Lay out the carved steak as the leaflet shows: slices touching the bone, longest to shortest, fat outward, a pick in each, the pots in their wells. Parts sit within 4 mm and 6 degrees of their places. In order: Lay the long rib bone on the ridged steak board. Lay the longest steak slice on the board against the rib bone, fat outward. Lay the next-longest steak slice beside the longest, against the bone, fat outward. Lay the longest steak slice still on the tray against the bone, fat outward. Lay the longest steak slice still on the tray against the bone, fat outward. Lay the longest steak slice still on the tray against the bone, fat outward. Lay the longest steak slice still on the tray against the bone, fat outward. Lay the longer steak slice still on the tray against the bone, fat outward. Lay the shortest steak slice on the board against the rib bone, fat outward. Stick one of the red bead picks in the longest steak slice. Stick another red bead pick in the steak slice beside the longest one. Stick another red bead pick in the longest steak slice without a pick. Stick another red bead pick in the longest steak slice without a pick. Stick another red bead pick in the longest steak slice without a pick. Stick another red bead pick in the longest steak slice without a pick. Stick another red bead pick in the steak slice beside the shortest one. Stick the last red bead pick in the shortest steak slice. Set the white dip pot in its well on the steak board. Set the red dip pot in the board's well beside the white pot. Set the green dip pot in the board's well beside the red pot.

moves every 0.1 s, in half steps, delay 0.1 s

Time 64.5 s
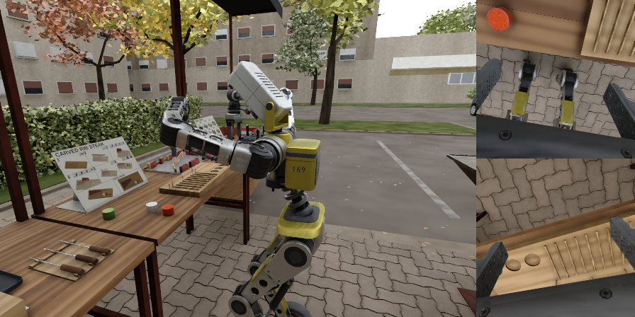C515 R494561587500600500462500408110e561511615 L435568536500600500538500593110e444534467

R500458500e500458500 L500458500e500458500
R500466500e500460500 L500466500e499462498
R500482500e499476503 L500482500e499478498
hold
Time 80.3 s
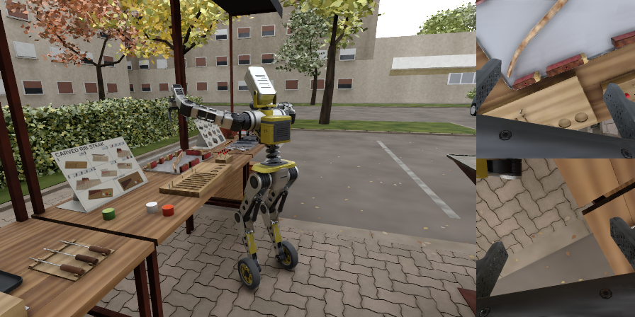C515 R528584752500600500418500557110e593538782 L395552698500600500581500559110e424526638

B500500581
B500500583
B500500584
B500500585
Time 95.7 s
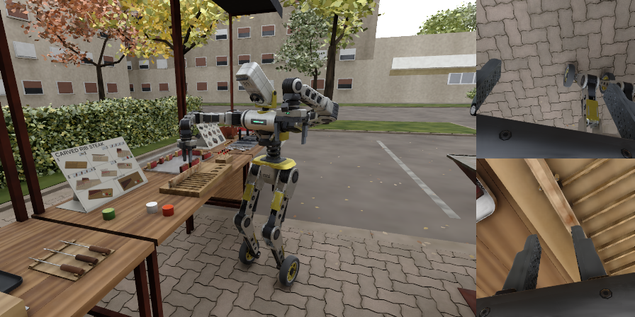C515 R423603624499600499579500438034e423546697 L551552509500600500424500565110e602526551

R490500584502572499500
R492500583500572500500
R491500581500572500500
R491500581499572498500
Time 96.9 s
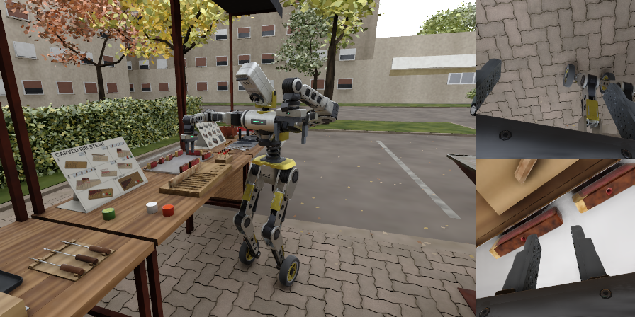C515 R417603678500600500435499424034e445548745 L551552509500600500424500565110e602526551

R490500579500572500500
R489500582500570500500
R489500582500570500500e555506535
R492500583500572500500e551508528
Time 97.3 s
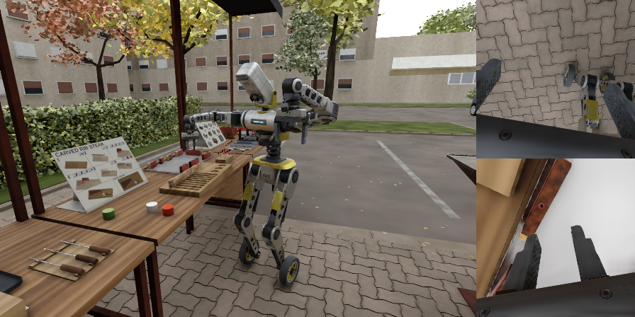C515 R415603696500600500405500468034e457549755 L551552509500600500424500565110e602526551

R492500583503572501500e550504527
R491500581503570501500e544504521
R491500581500570500500e543502519
R491500581500570500500e538502515
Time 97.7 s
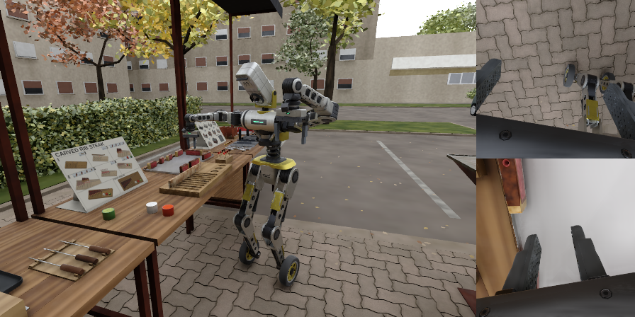C515 R413603714500600500402500522034e468550761 L551552509500600500424500565110e602526551

R490500584500570500500e535502512
R489500582500570500500e528502509
R491500581500572500500e528502509
R491500581501572502500e522502506
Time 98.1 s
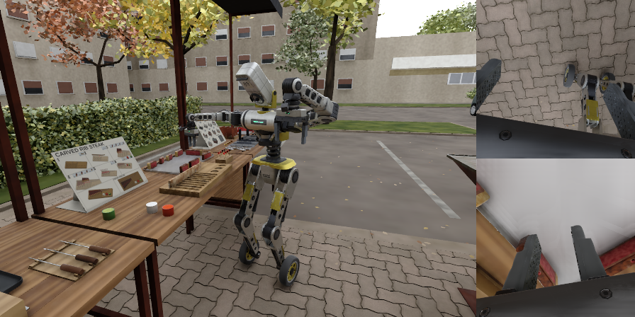C515 R411603732500600500427501569034e476551764 L551552509500600500424500565110e602526551

R492500583503570501500e516500504
R491500581502570499500e508500502
R489500582500570500500e505500501
R490508579500568500500e500502500
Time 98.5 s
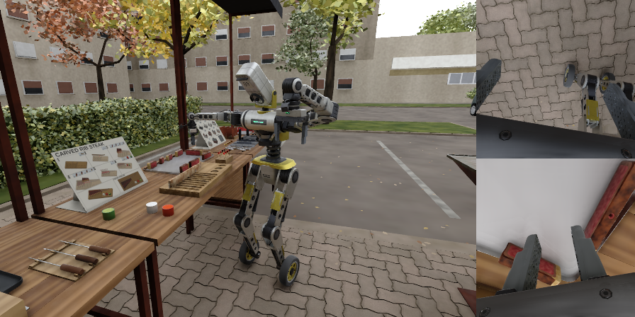C515 R409603750500600500473500596034e480551765 L551552509500600500424500565110e602526551

R493522576503566501500e497506499
R493530560503552501500
R497534534501530502500
R499528514500512500500
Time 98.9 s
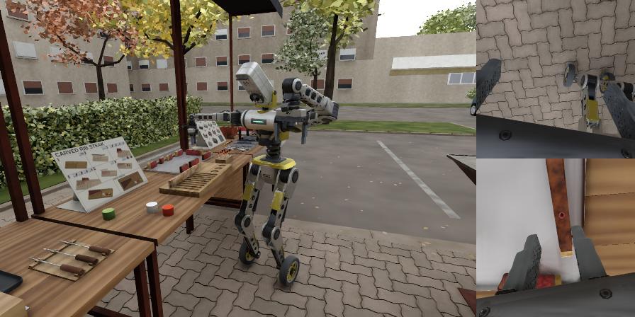C515 R408607765500600500520500598034e480552765 L551552509500600500424500565110e602526551

hold
hold
hold
hold
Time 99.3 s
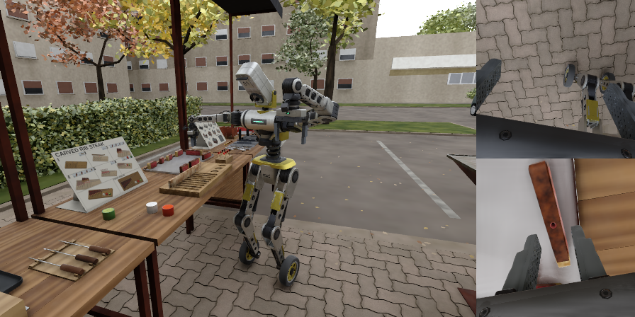C515 R408610767501600500525500597034e479553764 L551552509500600500424500565110e602526551

R499518498
R496536498
R496546498
R500548500e496518498
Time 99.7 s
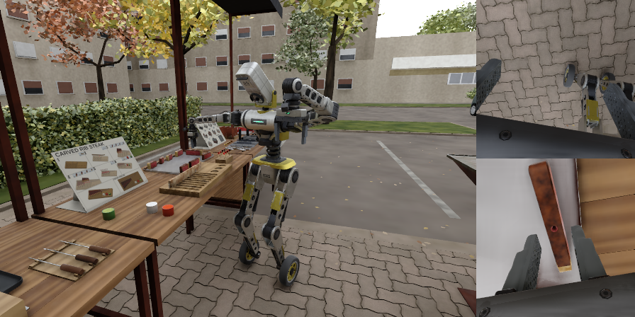C515 R407614767500600500525500597034e479553764 L551552509500600500424500565110e602526551

R500540500501500502500
R500530500
R502516499
hold
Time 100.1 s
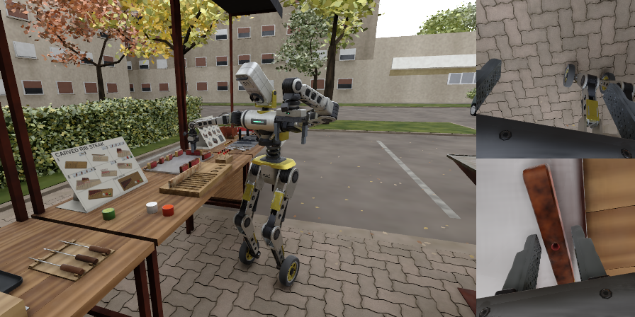C515 R407623767500600500525500597034e478556764 L551552509500600500424500565110e602526551

hold
hold
R500500500500500500496
hold
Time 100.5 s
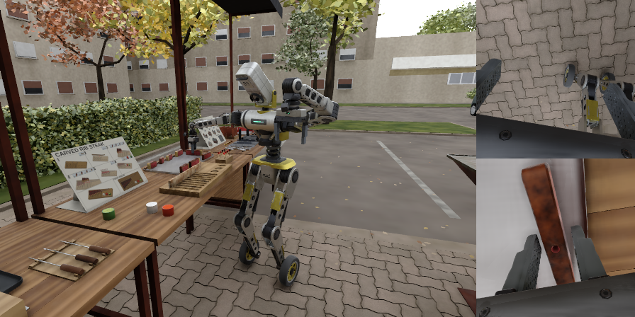C515 R407623767500600500525500597032e479556764 L551552509500600500424500565110e602526551

R500500500500500500496
hold
R500500500500500500496
hold
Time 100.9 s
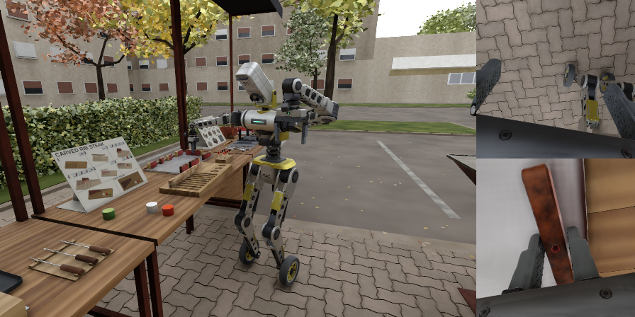C515 R407623767500600500525500597021e479556764 L551552509500600500424500565110e602526551

R500500500500500500496
hold
R500500500500500500496
hold
R500490500
R500472500
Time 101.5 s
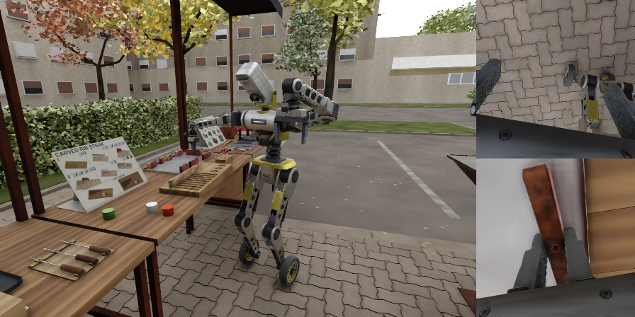C515 R407623767500600500525500597019e479556764 L551552509500600500424500565110e602526551

R500446500
R500422500e506482503
R502410487e504484502
R504406467
